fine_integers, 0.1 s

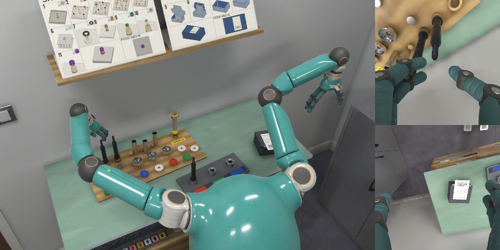R 341 -490 405, 0 0 -100, 0 100 0, 126, tips 0 -75 146, 12 74 147, -12 74 147. L 625 458 209, 31 -21 -93, 55 83 -1, 30, tips 0 24 145, 12 -23 146, -12 -23 146. Base. Camera -671 374 1376, 72 -19 -67, -26 -96 -1
34133,-49036,40520,11,31387,-29,12610,0,-7489,14558,1152,7363,14674,-1151,7363,14674,62461,45828,20869,7937,26498,-1634,3017,0,2437,14534,1152,-2309,14620,-1151,-2271,14625,0,0,0

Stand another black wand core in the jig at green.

34119,-49038,40519,12,31388,-30,12610,0,-7487,14560,1151,7360,14675,-1152,7360,14675,62235,45767,18880,7939,26504,-1638,2367,0,2090,14434,1152,-2110,14570,-1152,-2073,14575,1,-6,0
